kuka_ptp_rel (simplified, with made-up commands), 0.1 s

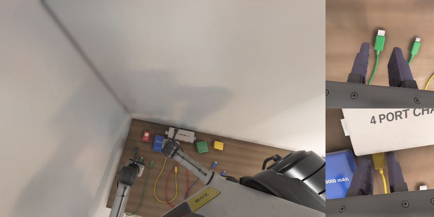R joints -19 0 -25 101 -26 -76 69, 271 -119 34, 25 -21 -95, -64 -76 0, 23. L joints -15 22 -37 110 10 -67 -7, 257 111 59, 21 -23 -95, -74 -68 0, 31. Torso joints 573. Base. Head -29 69. Camera 209 -27 896, 32 -17 -93, -48 -88 0

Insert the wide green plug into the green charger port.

R: PTP_REL {A1 -0.25, A2 0.08, A3 0.06, A4 1.12, A5 0.08, A6 -0.75, A7 -0.45}
L: PTP_REL {A1 0.04, A2 -0.10, A3 -0.05, A4 -0.59, A5 -0.03, A6 0.50, A7 -0.08}
